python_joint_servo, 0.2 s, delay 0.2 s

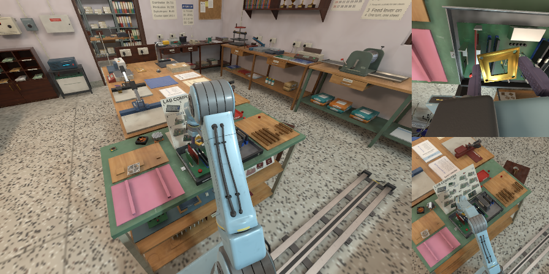R joints 13 35 -5 93 -7 56 -51, 600 -149 131, 10 2 -100, 25 -97 1, 61. Torso joints 446. Base. Camera 13 139 666, 67 -41 -62, -52 -85 0
arm.servo_j([0.225, 0.607, -0.090, 1.620, -0.126, 0.972, -0.894])
arm.gripper.move(0.061)
torso.move(0.446)
base.move(0.000, 0.000, 0.000)

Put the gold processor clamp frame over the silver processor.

arm.servo_j([0.315, 0.609, -0.152, 1.674, -0.045, 0.892, -0.795])
arm.gripper.move(0.051)
